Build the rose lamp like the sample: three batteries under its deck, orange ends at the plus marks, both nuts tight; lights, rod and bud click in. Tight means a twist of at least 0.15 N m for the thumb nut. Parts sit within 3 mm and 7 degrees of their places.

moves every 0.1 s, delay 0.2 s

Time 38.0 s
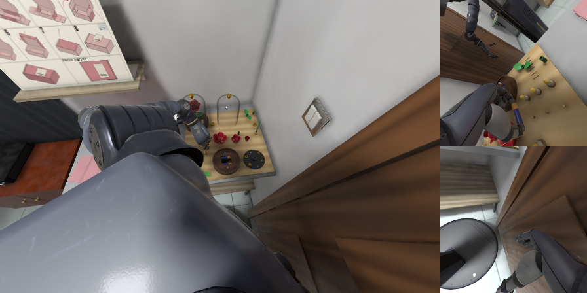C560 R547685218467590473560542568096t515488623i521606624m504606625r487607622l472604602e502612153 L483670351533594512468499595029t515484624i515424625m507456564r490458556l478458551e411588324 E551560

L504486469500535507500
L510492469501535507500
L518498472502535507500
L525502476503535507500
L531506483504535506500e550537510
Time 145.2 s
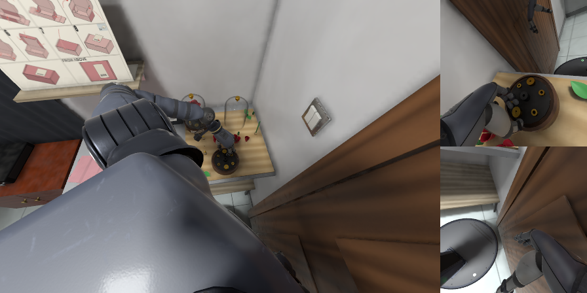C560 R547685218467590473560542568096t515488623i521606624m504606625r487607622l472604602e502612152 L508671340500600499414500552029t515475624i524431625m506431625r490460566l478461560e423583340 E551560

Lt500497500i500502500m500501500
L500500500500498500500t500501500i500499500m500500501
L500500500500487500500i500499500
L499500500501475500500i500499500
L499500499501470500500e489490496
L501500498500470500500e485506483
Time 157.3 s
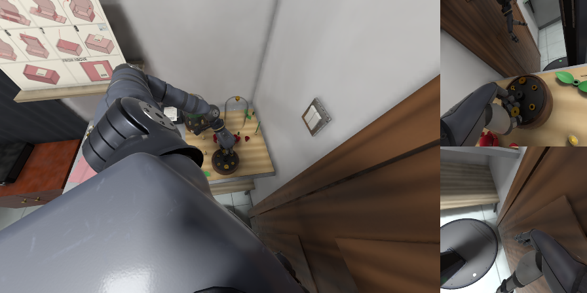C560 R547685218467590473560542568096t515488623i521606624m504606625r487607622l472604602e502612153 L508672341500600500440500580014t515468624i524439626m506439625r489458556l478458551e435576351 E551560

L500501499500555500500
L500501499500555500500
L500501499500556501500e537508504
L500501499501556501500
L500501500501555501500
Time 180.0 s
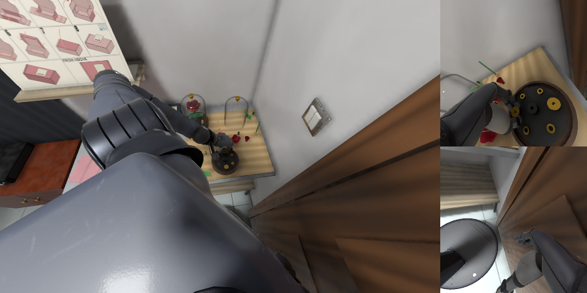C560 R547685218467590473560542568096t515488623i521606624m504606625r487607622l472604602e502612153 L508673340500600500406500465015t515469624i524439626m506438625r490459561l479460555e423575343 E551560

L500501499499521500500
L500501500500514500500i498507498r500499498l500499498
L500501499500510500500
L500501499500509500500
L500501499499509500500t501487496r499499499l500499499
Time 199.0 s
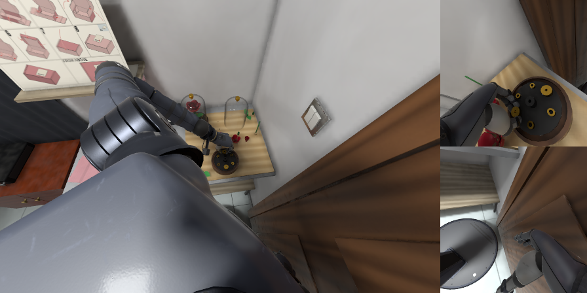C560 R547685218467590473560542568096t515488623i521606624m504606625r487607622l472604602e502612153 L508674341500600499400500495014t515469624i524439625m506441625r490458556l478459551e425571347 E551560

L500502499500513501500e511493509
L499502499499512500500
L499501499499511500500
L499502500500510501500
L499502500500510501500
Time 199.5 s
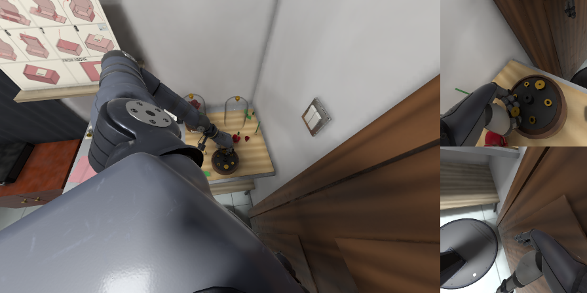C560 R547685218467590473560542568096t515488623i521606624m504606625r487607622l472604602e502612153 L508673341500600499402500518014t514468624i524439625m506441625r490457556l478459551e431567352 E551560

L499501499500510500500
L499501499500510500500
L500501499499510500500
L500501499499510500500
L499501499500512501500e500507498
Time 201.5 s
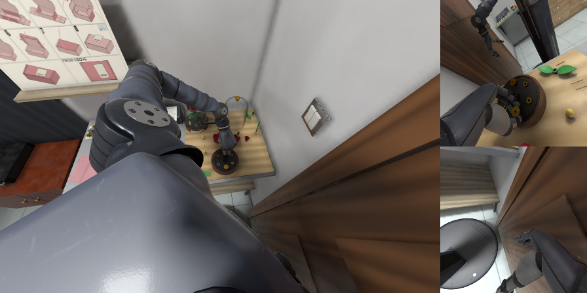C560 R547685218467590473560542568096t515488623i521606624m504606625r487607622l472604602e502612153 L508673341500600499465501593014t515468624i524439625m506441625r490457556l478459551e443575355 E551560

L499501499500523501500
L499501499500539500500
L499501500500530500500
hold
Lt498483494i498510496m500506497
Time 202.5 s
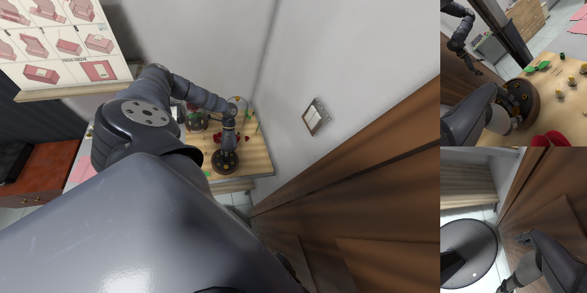C560 R547685218467590473560542568096t515488623i521606624m504606625r487607622l472604602e502612153 L508673340500600499504501600014t517468624i523438625m506442624r490457556l478459551e451578356 E551560

L498503500500526500500
L498503500500520501500e516502502
Li498512496m500501499
hold
hold
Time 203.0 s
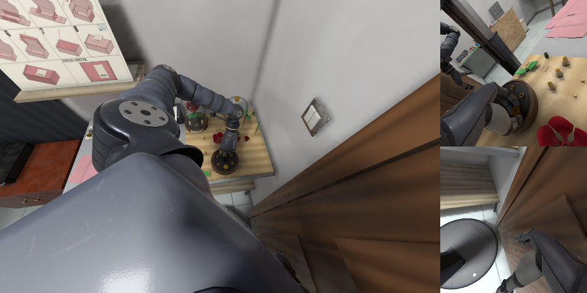C560 R547685218466590473560542568096t515488623i521606624m504606625r487607622l472604602e502612153 L508674340500600499529501596012t518468624i524437625m506445624r490457556l478459551e456580357 E551560

L497503500501515500500t494483494m501501500
L496503501501528500500
L496503501501521501500
L495503502502508501500t500485495i499515495
hold
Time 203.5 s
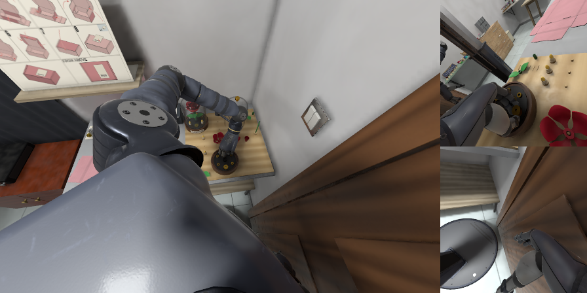C560 R547685218466590473560542568096t515488623i521606624m504606625r487607622l472604602e502612153 L508674340500600498551501586009t511466623i523437625m506447623r490457556l478459551e460581357 E551560

hold
L496499502t501488496i498511497
L496496502t501496499i499503499
Lt500501500i499499500
L498497501t500502500i500498500m500498500
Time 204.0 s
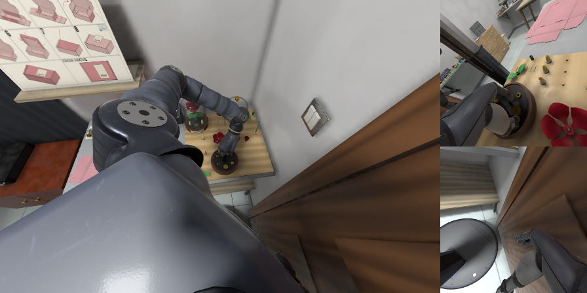C560 R547685218466590473560542568096t515488623i521606624m504606625r487607622l472604602e502612153 L508674340500600499554501584010t511466623i524437625m506446624r490457556l478459551e461581357 E551560

Lt499503500i500498500m500497500
L500498500500500500500t500504500i500497500m500495500
Lt502506501i500495500m500487501r500500503l500500503
Lt503505501i500497500m500485501r500501504l500501503
Li500499500r500502507l501502506
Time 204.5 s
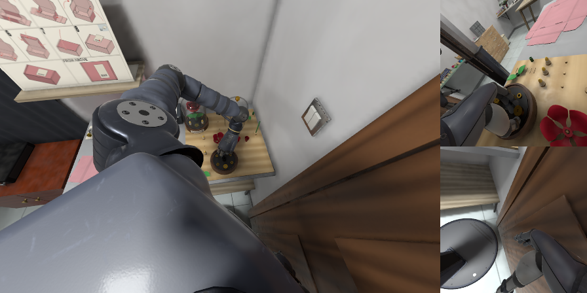C560 R547685218467590473560542568096t515488623i521606624m504606625r487607622l472604602e502612153 L507673340500600500554500584018t511470623i524433625m506442624r490457556l478459551e461580357 E551560

Lm500492501r500501504l500501504
Lt501501500m500494502r500499504l500500503
Lm500494502r500500502l500500502
Lr500500502
Lm500494502
Lr500501501l501500501
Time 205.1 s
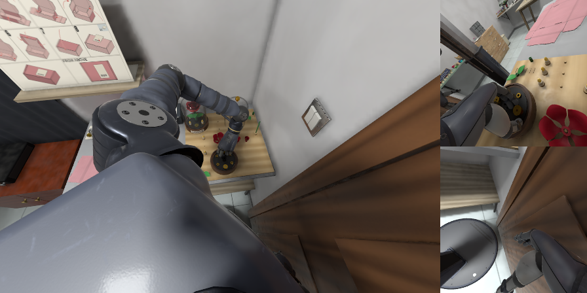C560 R547685218467590473560542568096t515488623i521606624m504606625r487607622l472604602e502612153 L507673341500600500554501584029t515475624i524431625m506431624r490459564l478460558e461580357 E551560

Lr500501501
Lm499495502
L500495498r500500501
L499489498500499500500t500497500i500504500m500501501
L489486500499492500500t500496500i500505500m500505500
L476487503498484501500m500507499
L463491505497478502500t501498500m500503499
L455495506496475501500t501490498i499506499m500506498r500500498l500500499
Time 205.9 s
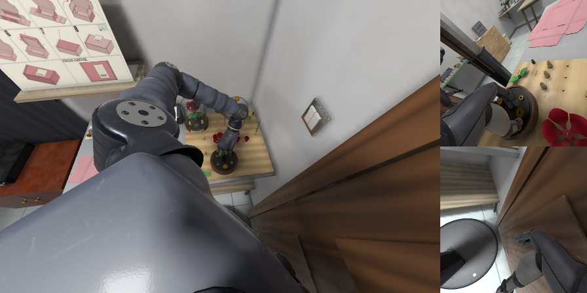C560 R547685218466590473560542568096t515488623i521606624m504606625r487607622l472604602e502612153 L505669340500600499550501587025t515473624i524434625m506431626r490460566l479460559e456578358 E551560

L457499506496476501500t501498499i500502499m500502499r500501500l500501500
L465502504497480501500t501489497i499506498m500507498r500500498l500500499
L478505502498486500500t499505502i500497501m500499501r500500501l500500501
L489507501499492500500t499505502
L496505501499496500500
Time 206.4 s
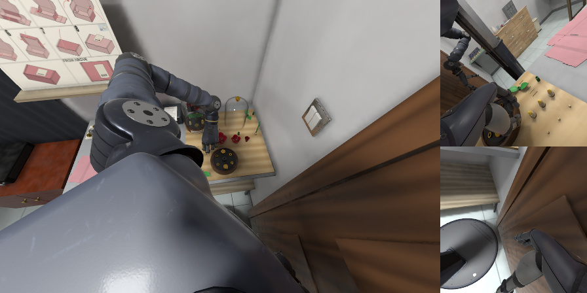C560 R547685218467590473560542568096t515488623i521606624m504606625r487607622l472604602e503612153 L485667343499600492510508599012t516466623i523440624m506438624r490460565l479461559e436569354 E551560

hold
hold
L500500500
hold
hold
hold
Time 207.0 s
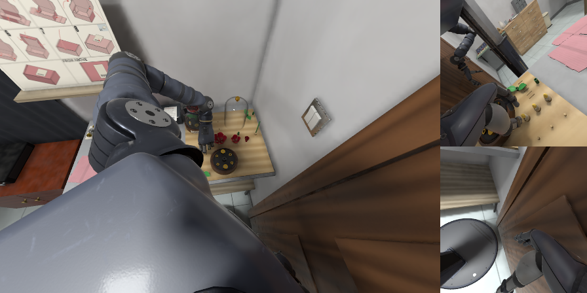C560 R547685218467590473560542568096t515488623i521606624m504606625r487607622l472604602e502612153 L481668344500600491502509600019t515470624i523437626m506436625r490460566l478461559e434568353 E551560

hold
Le498505498
hold
L500500499e494508495
Le494511494
Le493511493
L500500500e494511493
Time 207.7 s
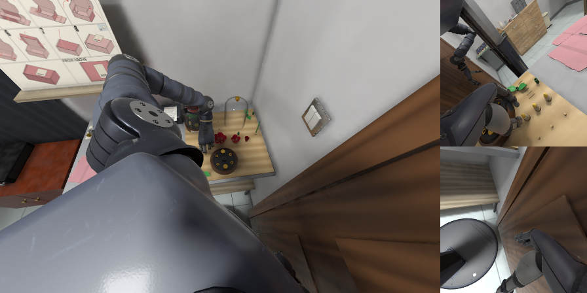C560 R547685218467590473560542568096t515488623i521606624m504606625r487607622l472604602e502612153 L482668344500600491502509600019t515470624i523437626m506436625r490460566l478461559e433570352 E551560

Le494510493
Le495511493
Le495511493
Le494513491
Le494515490
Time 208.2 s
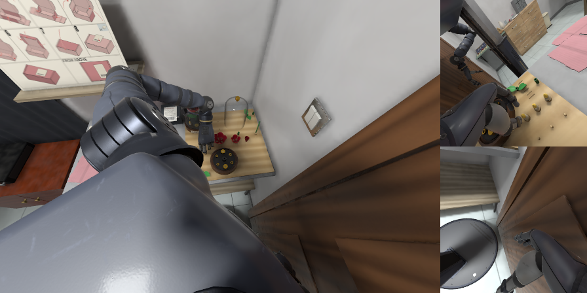C560 R547685218467590473560542568096t515488623i521606624m504606625r487607622l472604602e502612153 L482668343500600491502509600019t515470624i523437626m506436625r490460566l478461559e429576348 E551560

Le495517489
Le496518488
Le496520486
Le497523484
Le499525482
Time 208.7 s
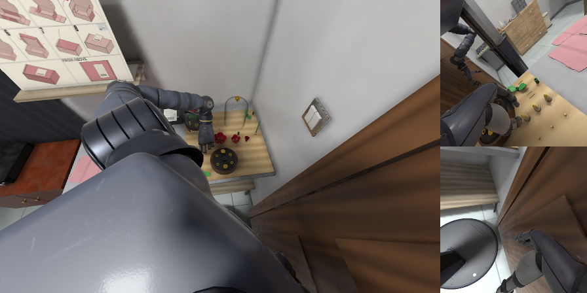C560 R547685218467590473560542568096t515488623i521606624m504606625r487607622l472604602e502612153 L481668343500600491502509600019t515470624i523437626m506436625r490460566l478461559e426584342 E551560

Le501526481
Le503527480
Le505528479
Le507525481
hold
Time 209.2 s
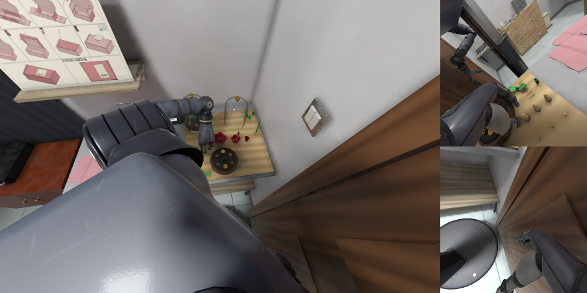C560 R547685218467590473560542568096t515488623i521606624m504606625r487607622l472604602e502612153 L481668343500600491502509600019t515470624i523437626m506436625r490460566l478461559e425598332 E551560

hold
hold
L501505500
L501511500501501500500e502500502
L500514500e502498505
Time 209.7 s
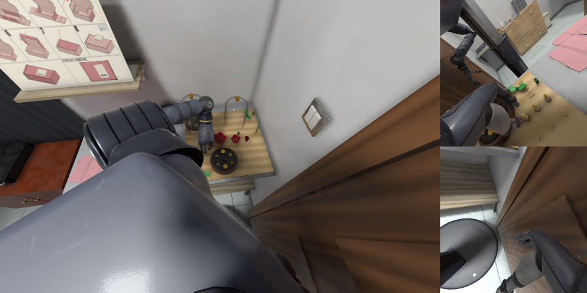C560 R547685218467590473560542568096t515488623i521606624m504606625r487607622l472604602e502612153 L481668343500600491502509600019t515470624i523437626m506436625r490460566l478461559e427604327 E551560

L500514500e503499503
L500513500
L500510500
L500507500
L500504500
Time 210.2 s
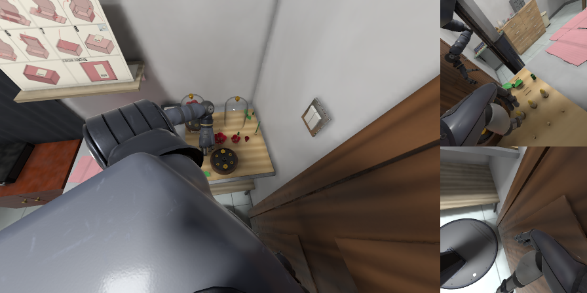C560 R547685218467590473560542568096t515488623i521606624m504606625r487607622l472604602e502612153 L481675343500600491503509600019t515470624i523437626m506436625r490460566l478461559e428604328 E551560

hold
hold
Lt500495500i500505500m500504500
Lt500494500i500506500m500505500
Lt500494500i500506500m500505500
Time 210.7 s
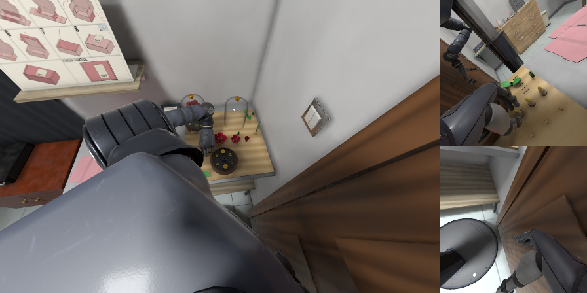C560 R547685218467590473560542568096t515488623i521606624m504606625r487607622l472604602e502612153 L482678344500600492503508600019t515470625i523437626m506436625r490460566l478461559e429605328 E551560

Lt500495500i500506500m500505500
Lt500495500i500506500m500505500
Lt500495500i500507500m500505500
Lt500498499i500503499m500501499
Lt501493497i499504498m500502498r500500499l500500499
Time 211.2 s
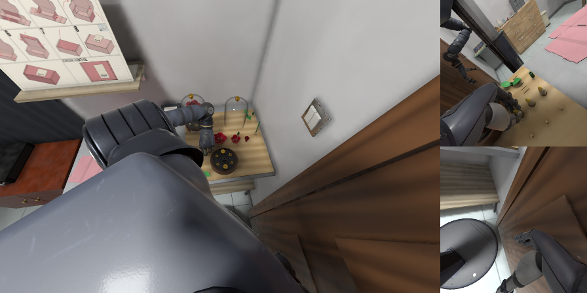C560 R547685218467590473560542568096t515488623i521606624m504606625r487607622l472604602e502612153 L481677344500600492503508600004t515463625i524445626m506444626r490460566l478461559e429605328 E551560

Lt502488495i499504497m500504497r500500497l501500497
Lt502489496
Li499505498r500500497
Lr500500497l501500498
Ll500500498
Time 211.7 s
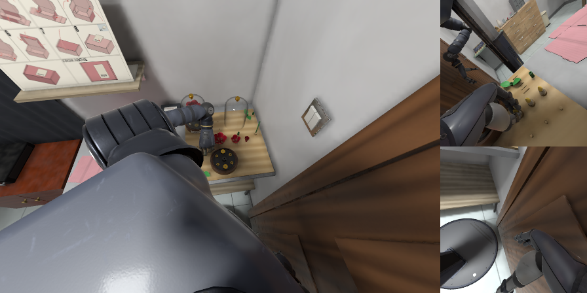C560 R547685218467590473560542568096t515488623i521606624m504606625r487607622l472604602e502612153 L481678344500600492503508600002t515462624i524446625m507444625r490460563l479461557e429605327 E551560

Li498506498r500500497l500500498
Lr500500497l500500498
L500499500
L500492500500499501500r500499497l500499498
L502483499500496501500
L511473495500489500500
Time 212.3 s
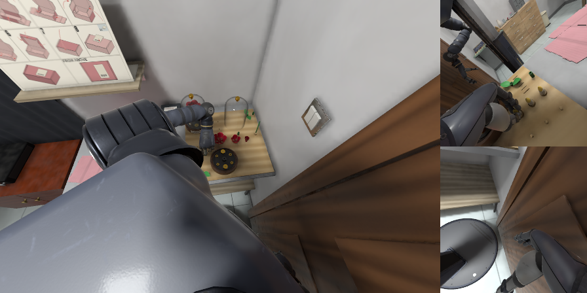C560 R547685218467590473560542568096t515488623i521606624m504606625r487607622l472604602e502612153 L482677344500600492503508600002t515462624i524446626m507444625r490460559l479460554e429605328 E551560

L521468490500481499500r499499499l500499499
L531476485500478500500
L537489482500478500500
L529502487500484500500r500498499l500499499
L516509493500490499500
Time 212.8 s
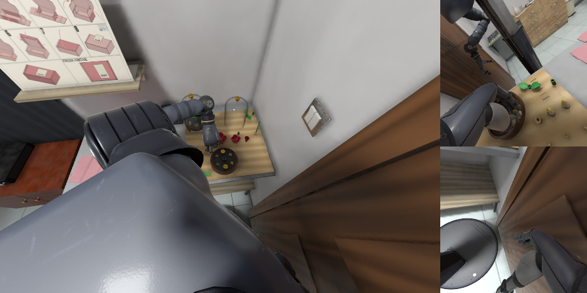C560 R547685218467590473560542568096t515488623i521606624m504606625r487607622l472604602e502612153 L490665340501600492479508597002t515462624i524446626m507444625r490459557l478459552e425604326 E551560

L507507497500495499500
L501503499
hold
hold
hold
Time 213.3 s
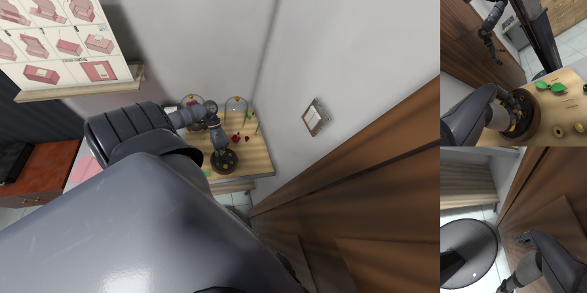C560 R547685218467590473560542568096t515488623i521606624m504606625r487607622l472604602e502612153 L499667336503600492462508592002t515462624i524446626m507444625r490457556l478458551e427608322 E551560

hold
hold
L498501499505500501500
L497502497510500502500
L498503496511500503500
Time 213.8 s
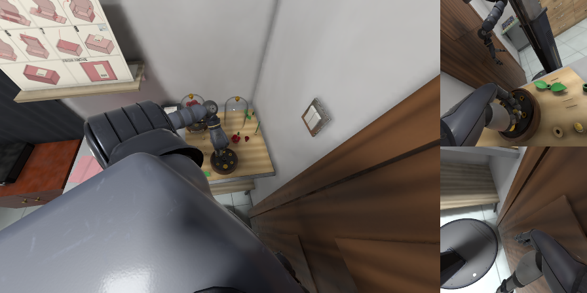C560 R547685218467590473560542568096t515488623i521606624m504606625r487607622l472604602e502612153 L498667336503600493462507592002t515462624i524446626m507444625r490457556l478458551e427608322 E551560

L500504496509500503500
L501504498505500502500
hold
L500501500
L500501499
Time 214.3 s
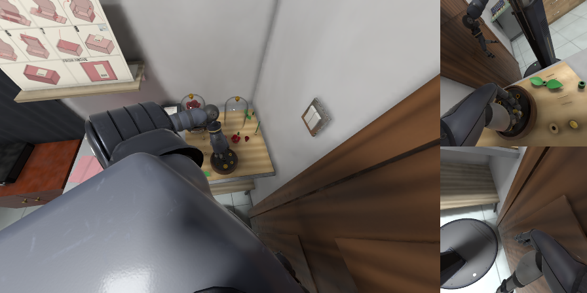C560 R547685218467590473560542568096t515488623i521606624m504606625r487607622l472604602e502612153 L498669335498600508462492592002t515462624i524446626m507444625r490457556l478458551e424607320 E551560

L501501499499500499500
L501501499497500499500
L499501502494500498500
L498501504491500496500
L498502505490500496500
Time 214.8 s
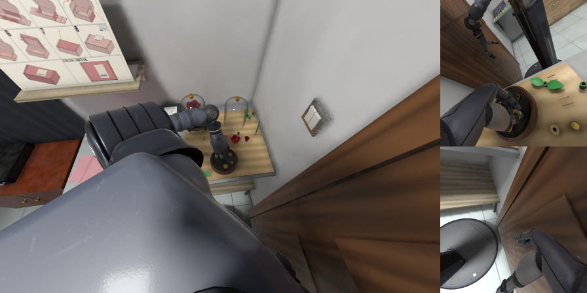C560 R547685218467590473560542568096t515488623i521606624m504606625r487607622l472604602e502612153 L498669334500600505462495592002t515462624i524446626m507444625r490457556l478458551e424607320 E551560

L498502505492500497500
L499502503495500498500
hold
hold
L500503500t502489497i498507498m499506498
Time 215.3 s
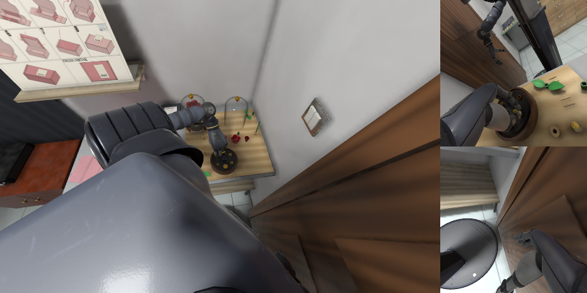C560 R547685218467590473560542568096t515488623i521606624m504606625r487607622l472604602e502612153 L497669336505599491462510592002t515462624i524446626m507444625r490457556l478458551e426608321 E551560

L500505500t502483494i498510496m499509496r500500501l501501501
L500507500t503481493i497511496m499510496
L500508500
L500509500499500500500m499510495r500500499
L499510501498500500500l500499499
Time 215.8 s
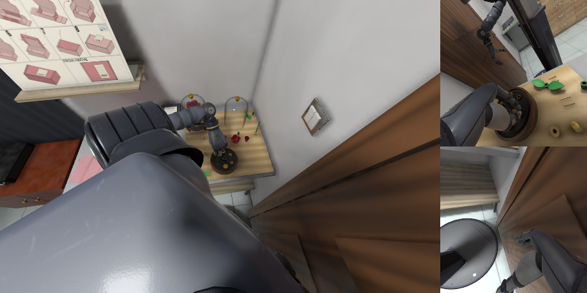C560 R547685218467590473560542568096t515488623i521606624m504606625r487607622l472604602e502612153 L497670336506599492462510592000t515461624i524447626m506445625r490457557l478459552e427608321 E551560

L499511501498500500500t502481493m500509496
L500510501498500499500
L500510500
hold
L500511500
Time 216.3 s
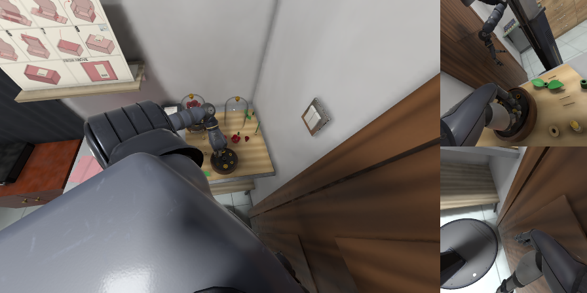C560 R547685218467590473560542568096t515488623i521606624m504606625r487607622l472604602e502612153 L497671337507599489462513592000t515460624i524446626m506445625r490457556l478458551e428609322 E551560

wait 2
L500505500
L500500500t501486495i498508497m500507497
L500499500t500495499i499503499m500502499
Lt500501500i500499500m500500499
Lt500502500i500498500m500498500
Lt500503500i500497500m500497500
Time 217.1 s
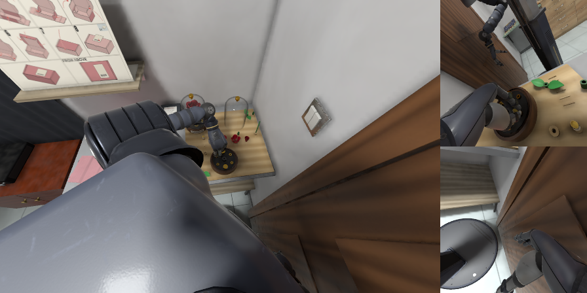C560 R547685218467590473560542568096t515488623i521606624m504606625r487607622l472604602e502612152 L497670336507599488462513592000t515460624i524446626m506444626r490457556l478458551e427609321 E551560

Lt500504500i500496500m500496500
Lt500509500i500490499m500492499r500502504l500502503
Lt500506500i499491499m500494500r500501504
Lt500504500i500495499m500497500r500502507l501502506
Li499500500l500500504
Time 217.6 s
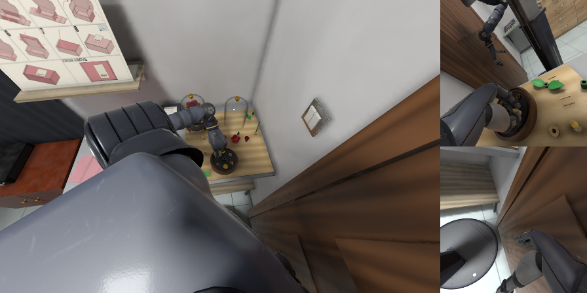C560 R547685218467590473560542568096t515488623i521606624m504606625r487607622l472604602e502612153 L497670336507599489462513592012t515466624i524440626m506439625r490458556l478458551e427609321 E551560

Li500502500r500500504l500500502
Lr500500502l500500502
Lr500500502
hold
Lr500500502l501500501
L500499500
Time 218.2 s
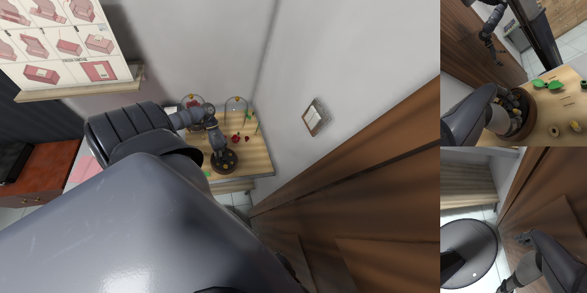C560 R547685218467590473560542568096t515488623i521606624m504606625r487607622l472604602e502612153 L497670336507599489462513592019t515470624i524436625m506436625r490459565l478460558e427609321 E551560

L500493500l500500501
L498485500500499500500l500501501
L487480503500494501500
L474479506501488501500e472485488
L459484508501484501500e464483477
L450492510501481502500e464483470
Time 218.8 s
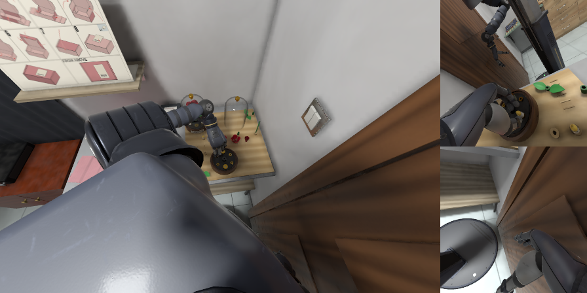C560 R547685218467590473560542568096t515488623i521606624m504606625r487607622l472604602e502612153 L495665337506599489459513590019t515470624i524436625m506436625r490459566l479461559e423606321 E551560

L455505509501481502500
L466517507501484502500
L482521504501489502500
L494518502501494501500
L499510501
